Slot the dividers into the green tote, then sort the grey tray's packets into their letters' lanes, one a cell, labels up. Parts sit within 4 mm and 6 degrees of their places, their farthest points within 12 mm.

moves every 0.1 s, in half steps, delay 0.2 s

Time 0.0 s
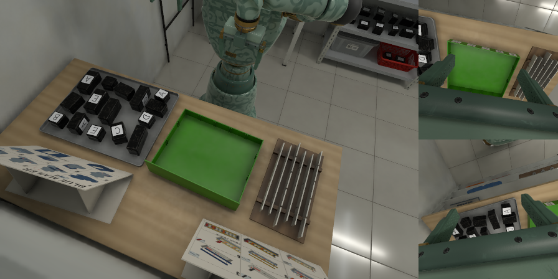C560 R462637475501600501591500458110e413611519 L528636400500600500591500458110e598595412

hold
B501500500
B503499500
R500500500 L500500500 B506498501
B509498502
B512497502
B515496502
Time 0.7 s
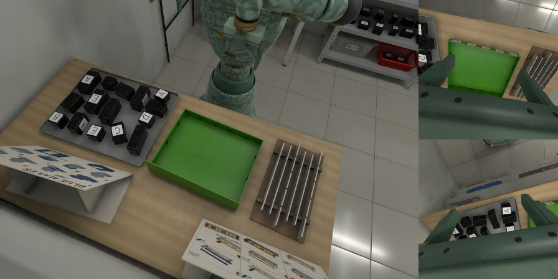C560 R461637474501600501591500458110e412611516 L527636399500600500591500458110e597595411

B518495503
B520495504
B522495504
B524494504
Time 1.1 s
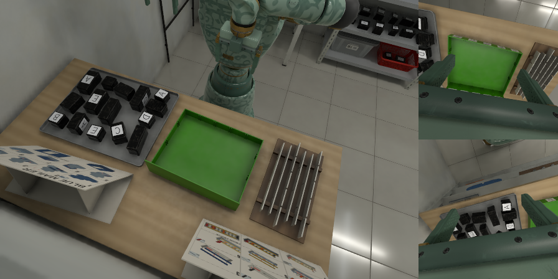C560 R456637466501600501591500459110e407611510 L523636392500600500591500459110e593595405

B525494504
B525494504
B526493504
B526493504
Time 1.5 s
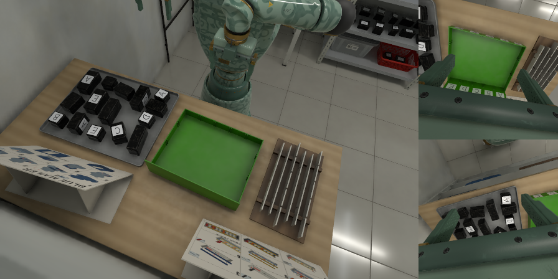C560 R450637457501600501592500460110e401611499 L518636383500600500592500460110e588595397

B525494504
B525494504
B524494504
B522494504
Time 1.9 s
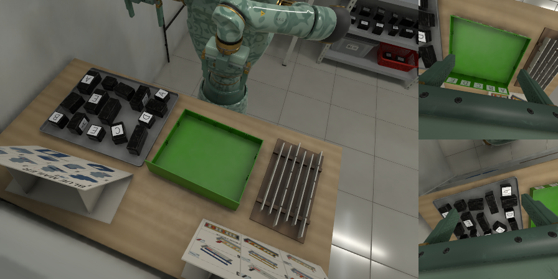C560 R445637448501600501592500461110e394611489 L513636375500600500592500461110e583595389

B520495503
B518495503
B516496502
B513497502
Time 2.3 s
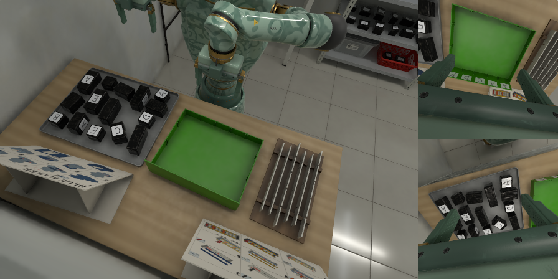C560 R439637439501600501593500462110e389611480 L509636367500600500593500462110e578595383

B510498502
B507498501
hold
hold
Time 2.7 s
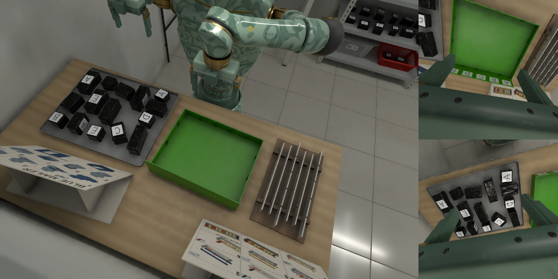C560 R437637435501600501593500463110e386611476 L507636363500600500593500463110e576595379

hold
hold
hold
hold
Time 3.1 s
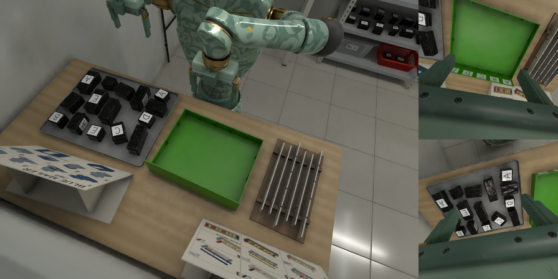C560 R437637435501600501593500463110e386611476 L507636363500600500593500463110e576595379

R500504500 L500504500e499498503
R500518500e498512501 L500520500e500498506
R499532498e496524499 L499534498e502506506
R500536500e495530498 L499536498e501514504
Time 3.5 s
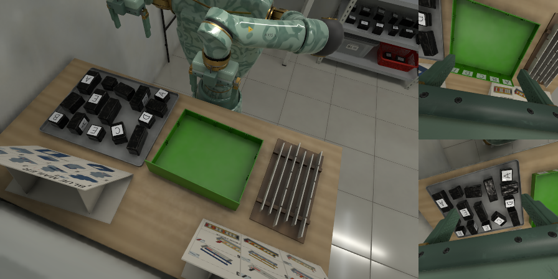C560 R437638435501600501593500463110e386612476 L506637363500600500593500463110e576595379

R501526502e497526497 L501524502e503512503
R502510506 L502506506e502500506
Le504494505
hold
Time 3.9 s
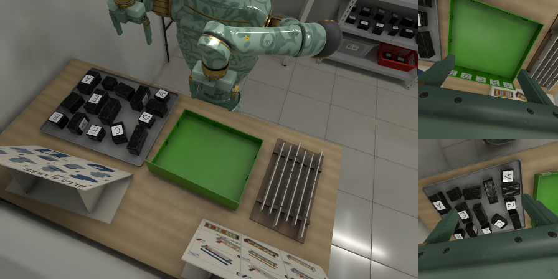C560 R437644434501600501593500463110e385617475 L506643362500600500593500463110e577597380

R500500500
hold
hold
L502500499
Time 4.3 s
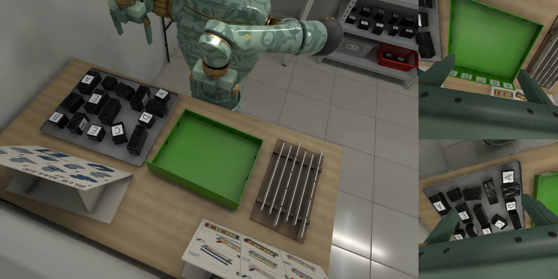C560 R437644435501600501593500463110e385617476 L506643363500600500593500463110e577597380

L501502496499500503500
L497504486495498504500
L495506480494496506500e504500501
L493506473491496510500e509500501
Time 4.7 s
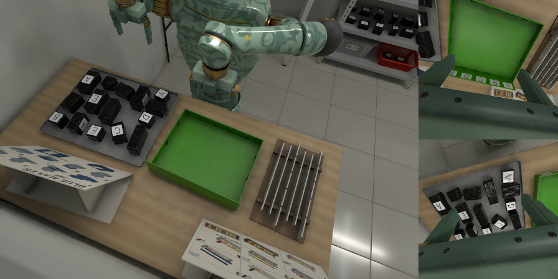C560 R437644435501600501593500463110e385617476 L506644361498600499593501463110e577597380

L491508467487496511500e510504499
L492510458486496513500e511508496
L491510448482496515500e511508496
L488508441479496518500e516508497
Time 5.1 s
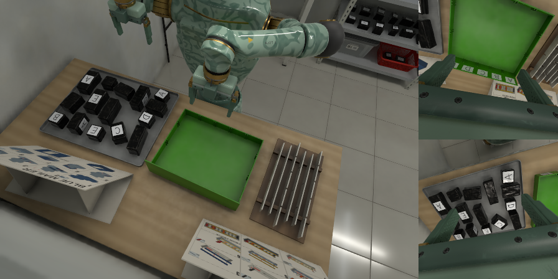C560 R437644435501600501593500463110e385617476 L504646354491599491594505466110e579598380

L488506434475498519500e518510496
L488504428471500520500e520512495
L488500422467502522500e519514494
L489496417465506520500e521514495
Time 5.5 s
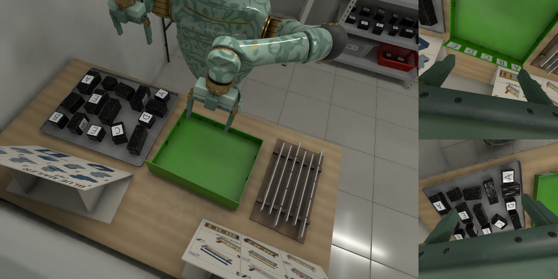C560 R437644435501600501593500463110e385617476 L502647342480595476593511466110e582600379

L490490415461510522500e524514496
L490484415455514522500e527514497
L491478417451518519500e528518497
L491472425449524517500e528520497
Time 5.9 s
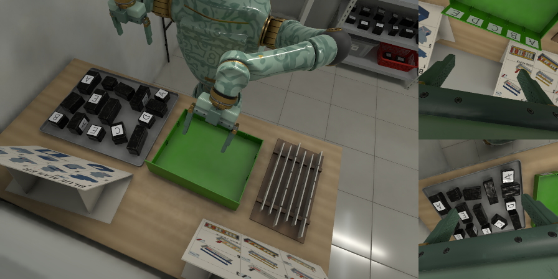C560 R437644435501600501593500463110e385617476 L499645322463579452589515456110e586603378

L491468436446528514500e530524496
L491468448443534511500e531522498
L490468463442540509500e532520500
L488470483442544505500e532520502
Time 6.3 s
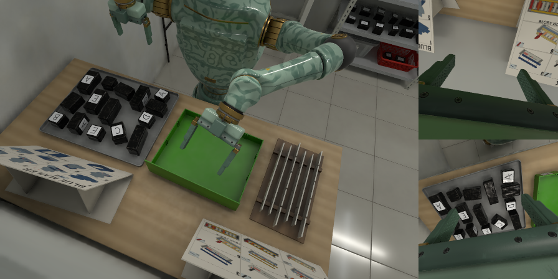C560 R437644435501600501593500463110e385617476 L497639308444553436577503436110e592607377

L487466500439548500500e530522500
L483452512434550497500e526518502
L484436522428550495500e526520502
L489434535425548490500e524518502
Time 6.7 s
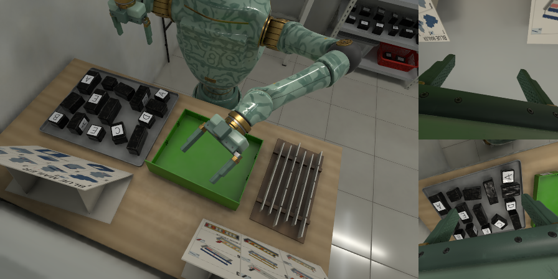C560 R437644435501600501593500463110e385617476 L494632307423524441551470420110e598611377

L494446544425548485500e522516503
L500468551426550481500e520514504
L509492556430548473500e518514502
L517512557430548469500e518512504
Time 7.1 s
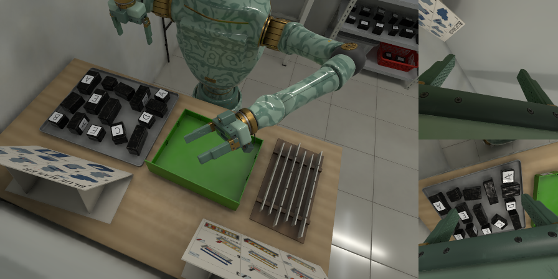C560 R437644435501600501593500463110e385617476 L493621315407507464519426436110e602614378

L526532552435546465500e518516502
L538548544440544461500e518514504
L550562536445542457500e516514503
L562572525450540454500e517510507
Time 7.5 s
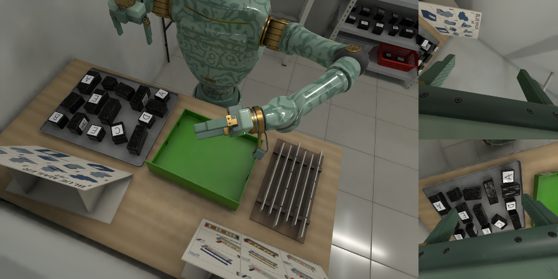C560 R437644435501600501593500463110e385617476 L498627326403520490482404478110e606617379

L571576516456536452500e515508506
L582578506462532450500e515506507
L590578499467528448500e512508504
L597574492472524448500e512508504
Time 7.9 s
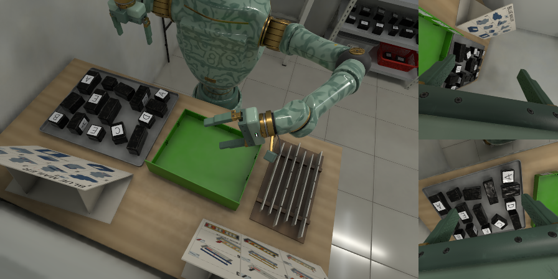C560 R437644435501600501593500463110e385617476 L510641330412547502453413514110e610619380

L603566486476522449500e512510504
L607556485483518449500e510510503
L607550485488512451500e510508505
L605542485491508455500e510506505
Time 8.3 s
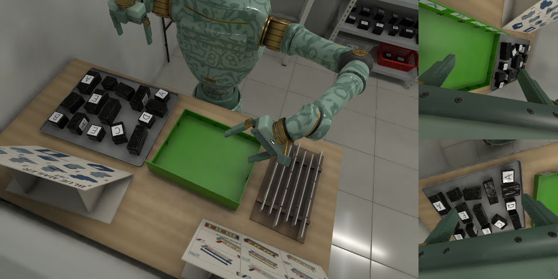C560 R437644435501600501593500463110e385617476 L534657327439579503428443541110e613621382

L601532487491506456500e511502507
L597524488495504460500e508504504
L590518491498500463500e504506501
L582516493499498466500e508508504
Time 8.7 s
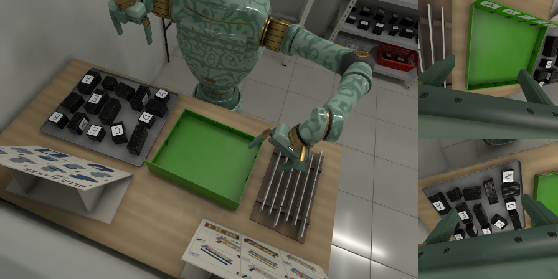C560 R437644435501600501593500463110e385617476 L555665324466594500417470547110e616622383

L574510494499498471500e508504506
L566504496500498475500e505504502
L557500500501496478500e503500501
L547502501502494482500e503500501
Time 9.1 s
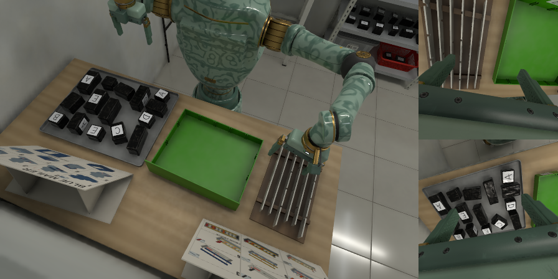C560 R437644435501600501593500463110e385617476 L570667323484599499412487546110e617624384

L539500502501496485500e502502499
L532500502500498487500
L523500500501498491500
L513498500501498496500
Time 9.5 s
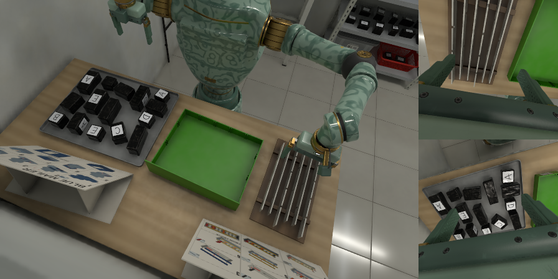C560 R437644435501600501593500463110e385617476 L579668323497600500410497543110e618624384

L504498501
hold
hold
R496502501500510500460 L501508502499500498460
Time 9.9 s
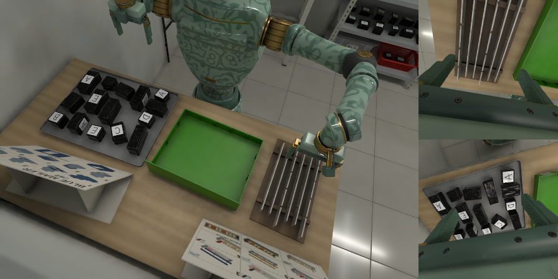C560 R437644435501600501593500463110e385617476 L582668322500600500409500542110e618624384

R491508499500522500500 L501522502499500498460
R484514497500542500500 L501542502500500500460
R477520495500560500500 L501560502500500500460
R471526495500574500500 L501578502500500500460
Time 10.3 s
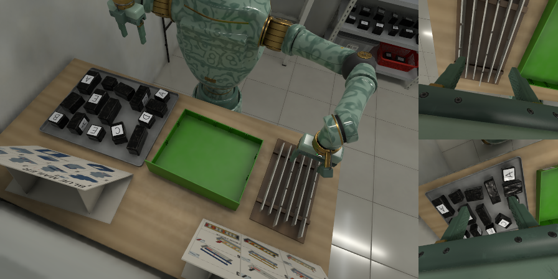C560 R435646434501600501585500448070e384618477 L582673323500600500409500542068e619626384

R468528494500580500500 L501588502500500500481
R466528493500584500500 L501584502
R466528493498584501500 L503572501
R466530495499584503500 L501550502
